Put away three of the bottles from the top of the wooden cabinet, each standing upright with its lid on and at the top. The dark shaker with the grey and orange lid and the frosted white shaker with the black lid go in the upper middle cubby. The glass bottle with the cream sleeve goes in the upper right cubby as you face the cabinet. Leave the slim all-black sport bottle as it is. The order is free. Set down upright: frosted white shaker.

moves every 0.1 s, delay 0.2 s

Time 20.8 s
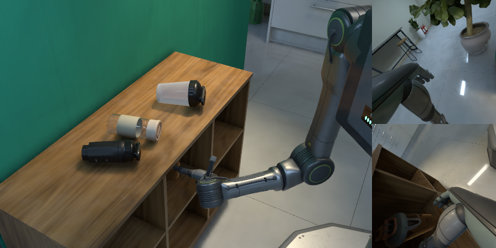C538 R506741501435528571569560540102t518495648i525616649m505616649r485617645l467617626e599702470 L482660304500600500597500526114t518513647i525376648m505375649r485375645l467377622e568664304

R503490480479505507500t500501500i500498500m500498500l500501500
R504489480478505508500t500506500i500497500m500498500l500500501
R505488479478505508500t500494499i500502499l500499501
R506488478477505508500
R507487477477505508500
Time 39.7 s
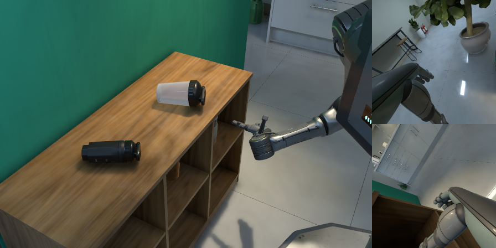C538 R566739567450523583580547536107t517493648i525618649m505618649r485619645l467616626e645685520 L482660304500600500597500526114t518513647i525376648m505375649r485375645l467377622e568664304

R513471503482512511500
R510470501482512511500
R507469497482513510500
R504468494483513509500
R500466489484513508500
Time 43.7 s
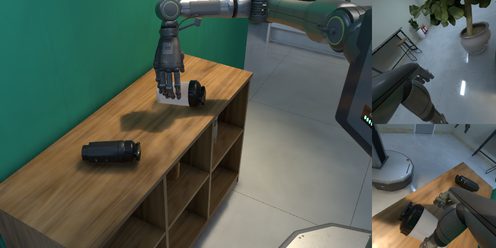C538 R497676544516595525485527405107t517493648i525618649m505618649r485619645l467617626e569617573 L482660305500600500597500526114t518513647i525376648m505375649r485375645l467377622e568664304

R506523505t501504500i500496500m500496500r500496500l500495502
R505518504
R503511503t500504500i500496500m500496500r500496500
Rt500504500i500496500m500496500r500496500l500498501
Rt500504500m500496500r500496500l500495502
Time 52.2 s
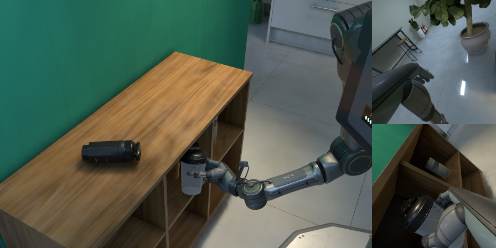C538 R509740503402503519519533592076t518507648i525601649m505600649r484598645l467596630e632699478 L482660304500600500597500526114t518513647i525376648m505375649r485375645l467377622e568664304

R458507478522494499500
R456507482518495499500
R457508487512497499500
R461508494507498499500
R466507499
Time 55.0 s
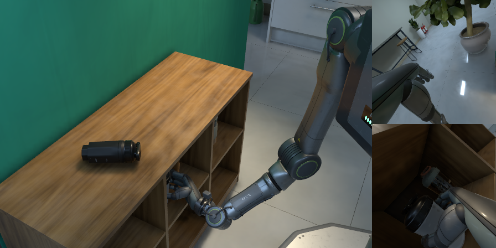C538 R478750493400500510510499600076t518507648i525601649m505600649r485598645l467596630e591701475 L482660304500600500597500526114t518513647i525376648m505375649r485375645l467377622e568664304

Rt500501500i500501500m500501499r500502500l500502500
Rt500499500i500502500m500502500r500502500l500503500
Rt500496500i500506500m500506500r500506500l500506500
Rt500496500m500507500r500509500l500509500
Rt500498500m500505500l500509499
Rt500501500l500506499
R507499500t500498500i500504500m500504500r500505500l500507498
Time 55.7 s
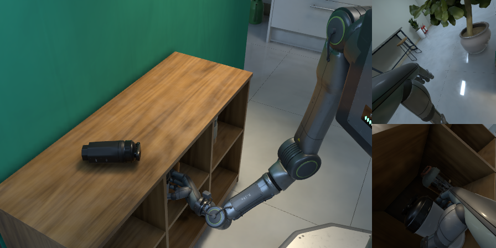C538 R478750493400500510510499600088t518501648i525607649m505606649r485605645l467604630e591701475 L482660304500600500597500526114t518513647i525376648m505375649r485375645l467377622e568664304

R516499499t500495500i500507500m500508500r500507500l500508497
R527498498t500494500i500507500m500508500r500508500l500507497
R535496497t500496500
R541494501495502501500
R544492508489504501500
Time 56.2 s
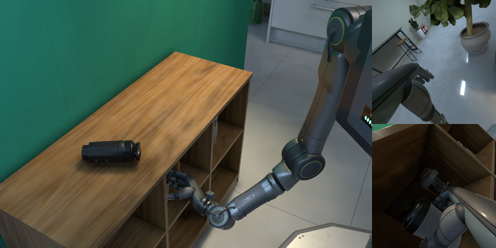C538 R482750493401500510510499599101t518496648i525615649m505615649r485615645l467616626e595702475 L482660304500600500597500526114t518513647i525376648m505375649r485375645l467377622e568664304

R541490515483507501500
R535490519479509501500
R526489520478509502500
R520489519477510502500
R516489516477510502500
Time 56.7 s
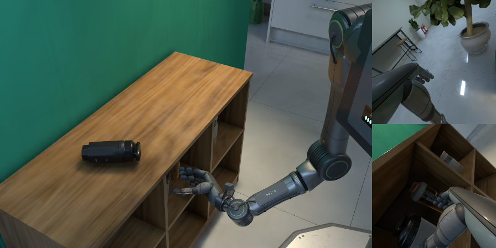C538 R499747497401502516517515597104t518495648i525616649m505617649r485617645l467617625e616702475 L482660304500600500597500526114t518513647i525376648m505375649r485375645l467377622e568664304

R513489513477510502500
R512488510478510502500
R510487507478511502500
R511487504477511502500
R511486501477510501500
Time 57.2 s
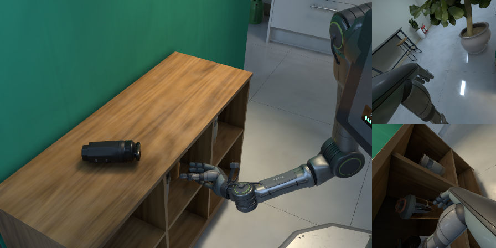C538 R506743504405507529529546584104t518495648i525616649m505617649r485618645l467617625e625701477 L482660304500600500597500526114t518513647i525376648m505375649r485375645l467377622e568664304

R512485498477510501500
R512484495477510501500
R513483492477510501500
R514481490477510501500
R515480487477509500500
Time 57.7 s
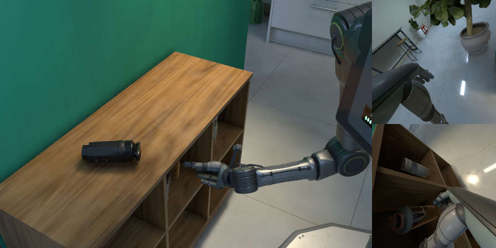C538 R511738505410518539539571559104t518495648i525616649m505617649r485618645l467617625e628700478 L482660304500600500597500526114t518513647i525376648m505375649r485375645l467377622e568664304

R516478485477509500500
R518477483477509500500
R519476482477508500500
R519477481478508499500
R517478482480507499500
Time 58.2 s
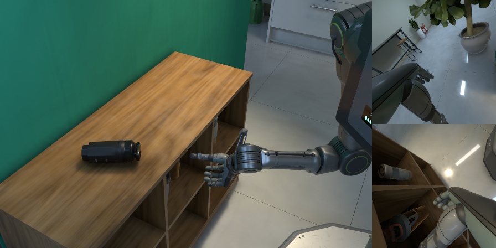C538 R517730499415532543545585527104t518495648i525616649m505617649r485618645l467617625e630700478 L482660304500600500597500526114t518513647i525376648m505375649r485375645l467377622e568664304

R513483486485505499500
hold
R503495498
R501498500
hold
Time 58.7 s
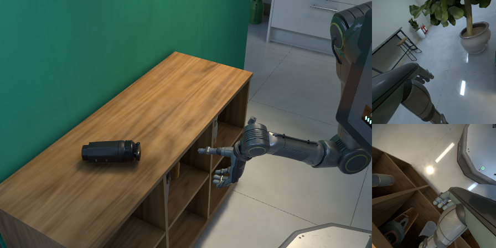C538 R524723493419543540548588501104t518495648i525616649m505617649r485618645l467617625e630700480 L482660304500600500597500526114t518513647i525376648m505375649r485375645l467377622e568664304

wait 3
R501500501
hold
R500500501
R500500501
hold
hold
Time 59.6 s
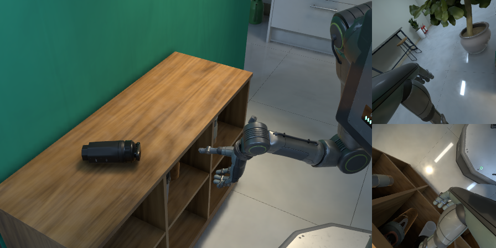C538 R524723493420544540548588500104t518495648i525616649m505617649r485618645l467617625e630700480 L482660304500600500597500526114t518513647i525376648m505375649r485375645l467377622e568664304

hold
hold
hold
hold
hold
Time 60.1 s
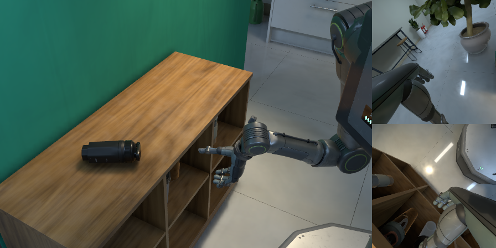C538 R524723493420544540548588500104t518495648i525616649m505617649r485618645l467617625e630700481 L482660304500600500597500526114t518513647i525376648m505375649r485375645l467377622e568664304

hold
hold
hold
hold
hold
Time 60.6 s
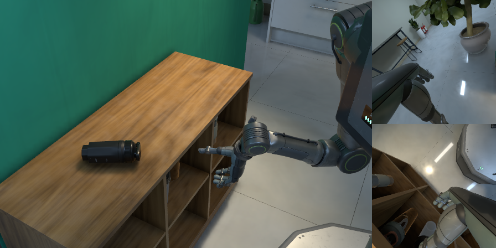C538 R524723493420544540548588500104t518495648i525616649m505617649r485618645l467617625e630700481 L482660304500600500597500526114t518513647i525376648m505375649r485375645l467377622e568664304

done
